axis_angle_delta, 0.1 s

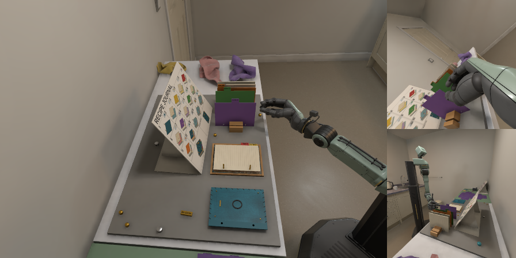R 188 -591 123, 68 -74 0, -74 -68 0, 11, tips 19 41 148, 31 71 150, 8 71 150, -13 48 79. Base. Camera 875 8 817, -36 -65 -67, -83 55 -8

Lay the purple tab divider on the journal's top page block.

position: 0.0 0.0 0.0; rotation: 0.68 -0.38 -0.63 0.1; gripper: 1.0; thumb: 0.0 0.0 0.0; index: 0.0 0.0 0.0; middle: 0.0 -0.1 0.0; ring: 0.0 0.0 0.0
base: 0.0 0.0 0.0
